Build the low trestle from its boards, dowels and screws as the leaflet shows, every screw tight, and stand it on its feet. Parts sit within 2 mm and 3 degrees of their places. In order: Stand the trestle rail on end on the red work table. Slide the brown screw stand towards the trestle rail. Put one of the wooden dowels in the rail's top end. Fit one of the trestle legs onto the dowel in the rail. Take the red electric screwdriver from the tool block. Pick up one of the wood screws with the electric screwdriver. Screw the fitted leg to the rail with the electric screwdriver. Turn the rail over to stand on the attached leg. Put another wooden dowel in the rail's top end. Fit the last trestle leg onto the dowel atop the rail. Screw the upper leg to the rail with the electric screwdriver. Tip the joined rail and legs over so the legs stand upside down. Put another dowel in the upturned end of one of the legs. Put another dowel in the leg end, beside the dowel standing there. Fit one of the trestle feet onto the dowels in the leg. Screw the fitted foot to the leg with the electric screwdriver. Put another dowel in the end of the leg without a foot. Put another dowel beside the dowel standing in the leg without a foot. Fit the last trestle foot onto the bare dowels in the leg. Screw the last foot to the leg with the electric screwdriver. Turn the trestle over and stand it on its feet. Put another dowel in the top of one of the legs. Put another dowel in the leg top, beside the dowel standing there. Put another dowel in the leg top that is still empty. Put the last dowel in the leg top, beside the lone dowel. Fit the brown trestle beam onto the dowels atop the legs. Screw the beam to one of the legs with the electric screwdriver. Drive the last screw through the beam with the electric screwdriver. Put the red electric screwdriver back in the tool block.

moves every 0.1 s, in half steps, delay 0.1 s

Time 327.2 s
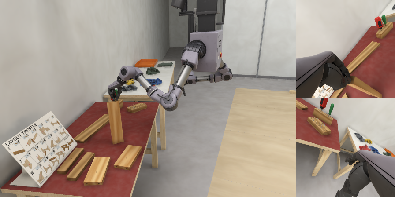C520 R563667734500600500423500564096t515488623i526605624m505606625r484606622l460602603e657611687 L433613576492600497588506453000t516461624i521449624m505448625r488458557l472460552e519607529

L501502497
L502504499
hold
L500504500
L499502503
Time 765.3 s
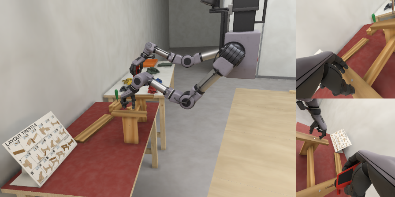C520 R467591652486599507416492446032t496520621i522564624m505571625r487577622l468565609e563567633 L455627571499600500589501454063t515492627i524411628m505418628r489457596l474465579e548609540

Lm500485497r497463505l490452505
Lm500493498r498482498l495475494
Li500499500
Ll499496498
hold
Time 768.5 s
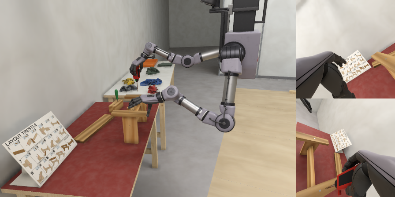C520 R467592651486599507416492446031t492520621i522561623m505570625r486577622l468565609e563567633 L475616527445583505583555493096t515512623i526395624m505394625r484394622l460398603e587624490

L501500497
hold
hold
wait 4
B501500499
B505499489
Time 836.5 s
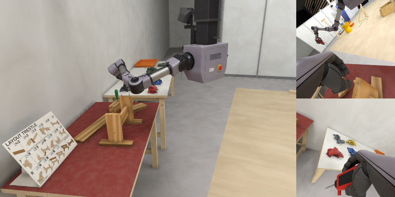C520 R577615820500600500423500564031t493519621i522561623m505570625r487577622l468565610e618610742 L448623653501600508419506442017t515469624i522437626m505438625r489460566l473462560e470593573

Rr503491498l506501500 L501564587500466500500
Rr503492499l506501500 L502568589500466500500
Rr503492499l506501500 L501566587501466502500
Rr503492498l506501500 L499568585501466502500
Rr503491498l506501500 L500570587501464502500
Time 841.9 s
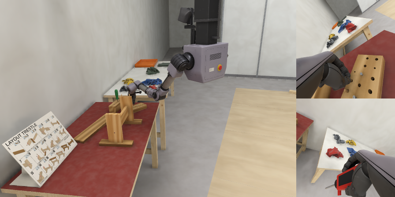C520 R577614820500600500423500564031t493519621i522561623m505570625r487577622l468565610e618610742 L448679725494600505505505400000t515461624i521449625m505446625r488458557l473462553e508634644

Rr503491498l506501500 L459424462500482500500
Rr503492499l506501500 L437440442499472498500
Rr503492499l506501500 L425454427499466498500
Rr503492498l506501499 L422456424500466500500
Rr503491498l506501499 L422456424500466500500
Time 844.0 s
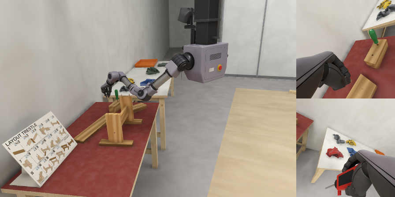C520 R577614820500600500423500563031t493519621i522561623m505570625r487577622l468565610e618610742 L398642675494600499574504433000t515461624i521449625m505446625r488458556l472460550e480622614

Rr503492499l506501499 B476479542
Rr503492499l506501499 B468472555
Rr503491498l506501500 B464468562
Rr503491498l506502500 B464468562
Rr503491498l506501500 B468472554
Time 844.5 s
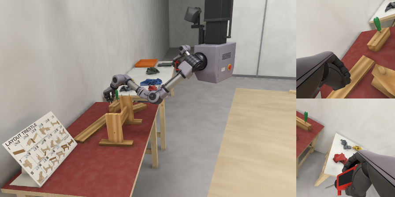C520 R563614810500600500413500549031t493519621i522561623m505570625r487577622l468565609e617610741 L412642637494600497584504447000t515461624i521449625m505446625r488458556l472460550e500622593

Rr503492499l506501500 B477480540
Rr503492499l506501500 B488489521
Rr503492498l506501500
Rr503491498l506501500
Rr503491498l506501500
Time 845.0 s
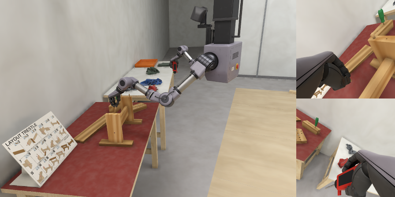C520 R557614804500600500409500541031t493519621i522561623m505570625r487577622l468565610e617610740 L423642617494600497589504455000t515461624i521449625m505446625r488458556l472460550e518622579

Rr503492499l506501500
Rr503492499l506501500
Rr503492499l506501500
Rr503491498l506501500
Rr503491498l506501500
Rr503491498l506501500
Rr503492499l507501500
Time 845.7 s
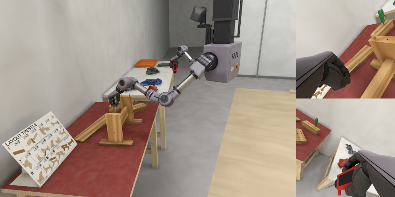C520 R557614804500600500409500541031t493519621i522561623m505570625r487577622l468565610e617610740 L423642617494600497589504455000t515461624i521449625m505446625r488458556l472460550e518622579

Rr503492499l507501499 L499498496500498500500
Rr503492498l507501499 L497490486500492500500
Rr503491498l506502500 L496480472500484500500
Rr503491498l506502500 L495470455500474500500
Rr503492499l506501500 L494464443500468500500
Rr503492499l507501500 L493462439500466500500
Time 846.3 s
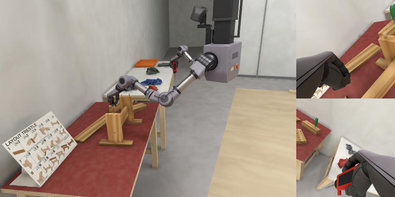C520 R557614804500600500409500541031t493519621i522561623m505570625r487577622l468565609e617610740 L422637610495600496595504468000t515461624i521449625m505446625r488458556l472460550e517621576

Rr503492499l507501500 L493462434500464500500
Rr503491498l506501500 L493462434500464500500
Rr503491498l507501500 L493462434499466503500
Rr503491498l507501500 L494464430499464503500
Rr503492498l506501500 L493470426500464500500
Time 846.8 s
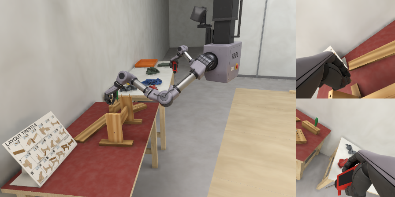C520 R557614804500600500409500541031t493519621i522561623m505570625r487577622l468565610e617610740 L420627593495600495600505499000t515461624i521449625m505446625r488458556l472460550e516616568

Rr503492498l506501500 L493478422500464500500
Rr503492499l506501500 L492482418498466501500
Rr503492499l506501500 L494492424498470501500
Rr503492499l506501500 L493498434498474501500
Rr503491498l507501500 L494500453498482501500
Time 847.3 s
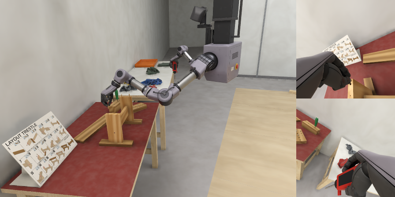C520 R557614804500600500409500541031t493519621i522561623m505570625r487577622l468565610e617610740 L418623573496600493596505529000t515461624i521449625m505446625r488458556l472460550e515610558

Rr503491498l507501499 L496500472500490500500i500503499
Rr503492498l507501499 L498500488500496500500
Rr503492499l506502500
Rr503492499l506502500
Rr503492499l506502500
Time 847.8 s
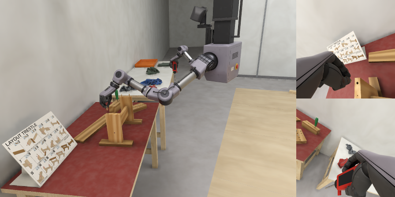C520 R557614804500600500409500541031t493519621i522561623m505570625r487577622l468565609e617610740 L418623567497600493593506535000t515461624i521450625m505446625r488458556l472460550e515608556

Rr503491498l507501500
Rr503491498l507501500
Rr503491498l507501500
Rr503492499l507501500
Rr503492499l507501500 L501504502
Rr503492498l507501500 L502510506
Rr503491498l507501500 L502516510
Rr503491498l507501500 L502520512
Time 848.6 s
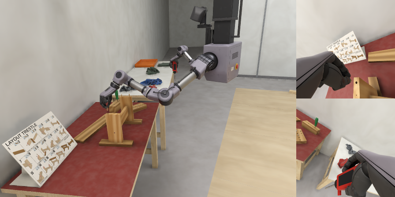C520 R557614804500600500409500541031t493519621i522561623m505570625r487577622l468565610e617610740 L418624568497600493594506535000t515461624i521450625m505446625r488458556l472460550e515608556

Rr503492499l507501500 L501520508
Rr503492499l507501500 L501518504
Rr503492499l506501500 L500514500
Rr503491498l506502499 L498512501
Rr503491498l506502499 L498510501
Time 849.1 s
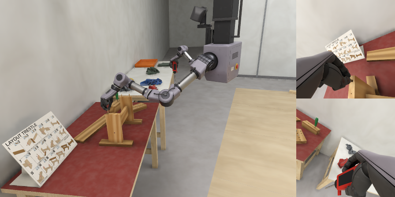C520 R557614804500600500409500541031t493519621i522561623m505570625r487577622l468565610e617610740 L418629569497600492594506535000t515461624i521450625m505446625r488458556l472460550e516611557

Rr503491498l506501500 L501508502
Rr503492498l507501500 L501508502
Rr503492498l507501500 L500508500
Rr503492499l507501500 L500508500
Rr503492499l506502500 L500508500
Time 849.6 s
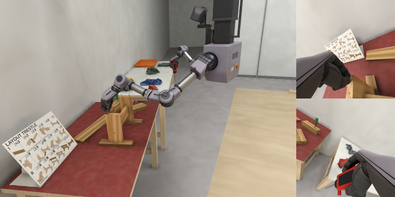C520 R557614804500600500409500541031t493519621i522561623m505570625r487577622l468565609e617610740 L418631569497600492594506535000t515461624i521450625m505446625r488458556l472460550e517612557

Rr503492499l507501500
Rr503491498l507501500
Rr503491498l507501500
Rr503492498l507501500 L501502502
Rr503492499l507501500 L501498502
Rr503492499l507501500 L500496500
Rr503492499l507501500 L500496500
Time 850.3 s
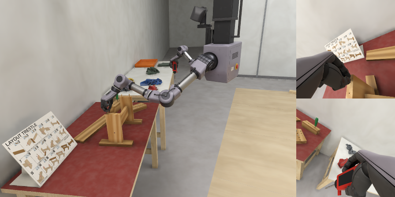C520 R557615804500600500409500541031t493519621i522561623m505570625r487577622l468565610e617610740 L418631569497600492594506535000t515461624i521451625m505446625r488458556l472460550e517612557

Rr503491498l507501500
Rr503491498l507502499
Rr503491498l506502499 Lt501493498i500500499m500505498
Rr503492499l506502500
Rr503492499l507501500
Rr503492498l507501500
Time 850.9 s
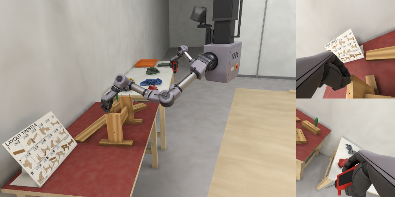C520 R557614804500600500409500541031t493519621i522561623m505570625r487577622l468565609e617610740 L418631569497600493594506535000t515461624i521450624m505446625r488458556l472460550e517612557

Rr503491498l507501500
Rr503491498l507501500
Rr503492499l507501500
Rr503492499l507501500 L498500501
Rr503492499l507501500 L498502501t500496498m500504498
Rr503491498l507501500 Lt500499500m500501500
Rr503491498l507501500 Lt500501500i500499500m500499500
Rr503491498l507502500
Rr503492498l507502500 Lt500501500i500498500m500499500
Rr503492499l507501500 Li500498500m500499500
Rr503492499l507501499 Lt500504500i500495501m500496500
Rr503492499l507501499 Lt500506500i501490501m500492499r500501504l500501503
Rr503491498l507502500 Lt500505500m500494500r500501505l501503505
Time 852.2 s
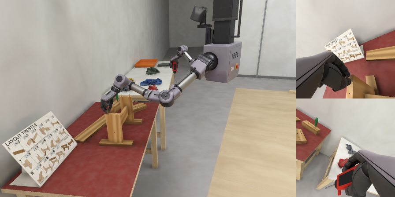C520 R557614804500600500409500541031t493519621i522561623m505570625r487577622l468565609e617610740 L418631569497600493594506535006t515465624i521446624m505442625r488458556l472460550e517612557

Rr503491498l506502500 Lt500502500m500497500r500501505l501502506
Rr503491498l507501500 Lr500501505l500501505
Rr503492498l507501500 Li500499501r500501505l500500504
Rr503492499l507501500
Rr503492499l507501500
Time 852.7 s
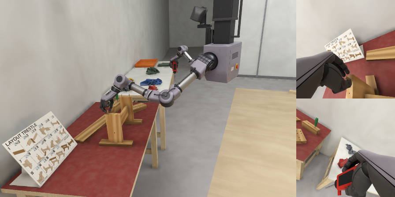C520 R557614804500600500409500541031t493519621i522561623m505570625r487577622l468565610e617610740 L418631569497600493594506535016t515468624i522438625m505437625r489460565l473462558e517612557

Rr503492499l507501500
Rr503491498l507501500 L500496500
Rr503491498l507501500 L500480500
Rr503491498l507501500 L500462500
Rr503492498l507502500 L500450500
Rr503492499l507502500 L501448502499500498500
Rr503492499l507501500 L500458500
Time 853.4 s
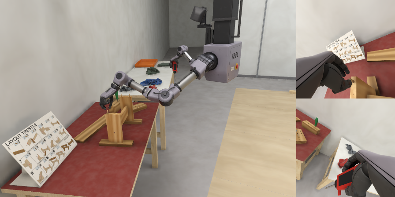C520 R557614804500600500409500541031t493519621i522561623m505570625r487577622l468565610e617610740 L418624569497600493594506535016t515468624i522438626m505437625r489460566l473462559e515609557

Rr503492499l507501499 L498474501
Rr503491498l507501499 L500488500
Rr503491498l507502500
Rr503491498l506502500
Rr503492498l507501500
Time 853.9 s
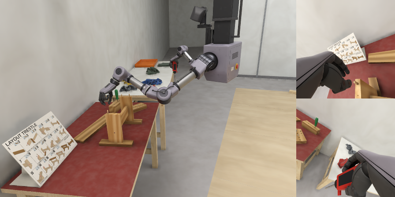C520 R557614804500600500409500541031t493519621i522561623m505570625r487577622l468565610e617610740 L418618569497600492594505535016t515468624i522438626m505437625r489460566l473462559e513607559

Rr503492499l507501500 B501501498
Rr503492499l507501500 B508506487
Rr503492499l507501500 B519514469
Rr503491498l507501500 B530522452
Rr503491498l507501500 L493496505 B538527441
Rr503491498l507501500 B541529436
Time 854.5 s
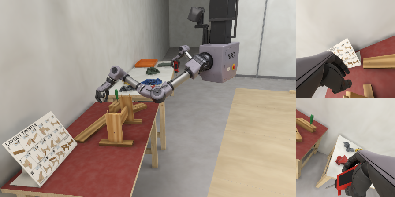C520 R563615809500600500412500548031t493519621i522561623m505570625r487577622l468565610e617610741 L407618585497600492596505528016t515468624i522438626m505437625r489460566l473462559e500607568

Rr503492498l507501500 B538527440
Rr503492498l507502500 B531523450
Rr503492499l507502500 B521515467
Rr503492499l507501500 B508506487
Rr503492499l507501499
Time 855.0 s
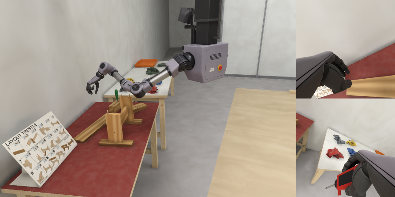C520 R576614820500600500423500563031t493519621i522561623m505570625r487577622l468565610e618610743 L380618631495600493599505509016t515468624i522438626m505437625r489460566l473462559e470607596

Rr503492498l507501499
Rr503491498l507502500
Rr503492498l506502500
Rr503492499l507501500
Rr503492499l507501500
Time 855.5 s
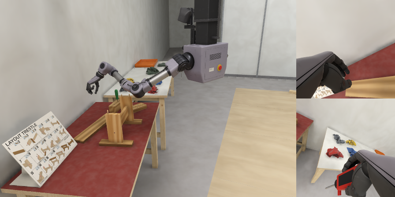C520 R577614820500600500423500564031t493519621i522561623m505570625r487577622l468565610e618610743 L381618631495600493599505509016t515468624i522438626m505437625r489460566l473462559e470607595

Rr503492499l507501500
Rr503491498l507501500
Rr503491498l507501500
Rr503492498l507501500
Rr503492499l507501500 L508506510500504500500
Rr503492499l507502500 L518518527500510500500
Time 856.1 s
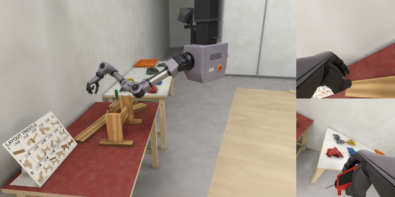C520 R577614820500600500423500564031t493519621i522561623m505570625r487577622l468565610e618610743 L381618631495600493600505509016t515468624i522438626m505437625r489460566l473462559e469607595

Rr503492499l507502500 L533532550500518500500
Rr503491498l507501500 L545544567500526500500
Rr503491498l507501500 L553550577500530500500
Rm501484494r503491498l507501499 L557554582502532499500
Rr503492499l507501499 L558554585502532499500
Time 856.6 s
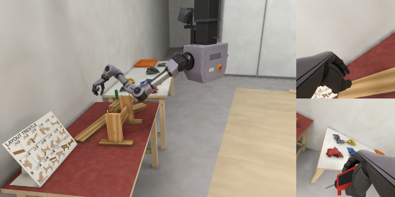C520 R577614820500600500423500564031t493519621i522561623m505570625r487577622l468565610e618610743 L390627644494600493599505491016t515468624i522438626m505437625r489460566l473462559e474615597

Rr503492499l507502500 L558556583502530499500
Rr503492498l506502500 L555554582500530500500
Rr503491498l507501500 L557554582500532500500
Rr503491498l507501500 L558554583502532499500
Rr503492499l507501500 L558556583502532499500
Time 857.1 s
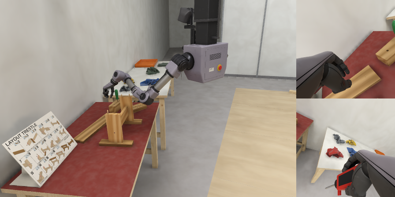C520 R577614820500600500423500564031t493519621i522561623m505570625r487577622l468565609e618610743 L405641665492600496593506464016t515468624i522438626m505437625r489460566l473462559e485628607

Rr503492499l507501500 L556554584500532500500
Rr503492499l507501500 L556554586500532500500
Rr503491498l507501500 L558554583502532499500
Rr503491498l507502500 L557554582502532499500
Rr503491498l507502500 L556554580500532500500
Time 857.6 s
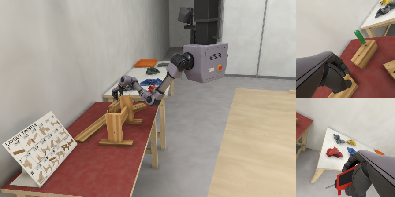C520 R577614820500600500423500564031t493519621i522561623m505570625r487577622l468565610e618610743 L420655688492600499579506438016t515468624i522438626m505437625r489460566l473462559e497636620

Rr503492498l507501500 L556554586500532500500
Rr503492498l507501500 L558554585500532500500
Rr503492499l507501499 L558554583502532499500
Rr503492499l507501499 L552548575502528499500
Rr503492499l507502500 L545542565502524499500
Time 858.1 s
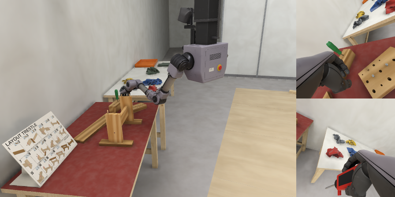C520 R577614820500600500423500564031t493519621i522561623m505570625r487577622l468565610e618610743 L434669709492600501558505418016t515468624i522438626m505437625r489460566l473462559e509639634

Rr503491498l507502500 L533532550500520500500
Rr503491498l507502500 L523522534500514500500
Rr503492498l507501500 L511512517
Rr503492499l507501500
Rr503492499l507501500 L501500502
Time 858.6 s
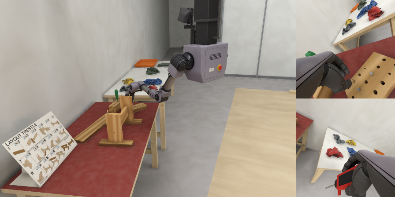C520 R577614820500600500423500564031t493519621i522561623m505570625r487577622l468565609e618610743 L442677721492600502545505411016t515468624i522438626m505437625r489460566l473462559e513637642

Rr503492499l507501500
Rr503491498l507501500
Rr503491498l507501500
Rr503491498l507501500
Rr503492499l507501500
Rr503492499l507501500
Rr503492498l507502500 L500506500
Rr503491498l507502500 L499516498
Rr503491498l507501499 L499526498
Rr503492499l507501499 L500530500
